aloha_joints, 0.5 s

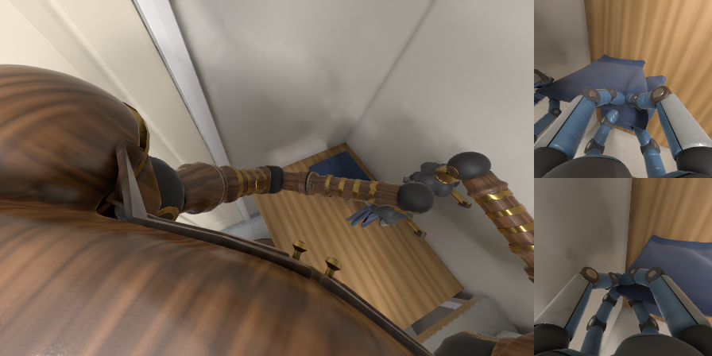R joints 73 66 -98 116 44 -87 -56, 657 -403 278, 32 -17 -93, -14 96 -22, 6, tips 0 -12 174, 11 -4 172, -5 14 174, -12 1 174. L joints -12 37 -62 103 18 -105 91, 492 -286 274, 31 -17 -93, -94 -21 -28, 15, tips 0 16 173, 14 6 173, 0 -18 175, -15 -3 173. Torso joints 568. Base. Camera 92 24 971, 39 21 -90, 46 -89 0
[-0.209, 0.647, -1.076, 1.797, 0.317, -1.830, 1.587, 0.07, 0.000, 0.016, 0.173, 0.014, 0.006, 0.173, 0.000, -0.018, 0.175, -0.015, -0.003, 0.173, 1.266, 1.147, -1.715, 2.027, 0.772, -1.521, -0.978, 0.03, 0.000, -0.012, 0.174, 0.011, -0.004, 0.172, -0.005, 0.014, 0.174, -0.012, 0.001, 0.174, 0.568, 0.000, 0.000, 0.000]

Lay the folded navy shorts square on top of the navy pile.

[-0.179, 0.629, -1.090, 1.756, 0.298, -1.772, 1.543, 0.00, 0.000, 0.000, 0.163, -0.011, 0.000, 0.154, 0.000, 0.012, 0.154, 0.012, 0.000, 0.155, 1.245, 1.130, -1.702, 1.985, 0.768, -1.491, -0.978, 0.00, 0.000, 0.005, 0.161, -0.015, 0.000, 0.154, 0.000, -0.015, 0.152, 0.017, 0.000, 0.152, 0.568, 0.000, 0.000, 0.000]
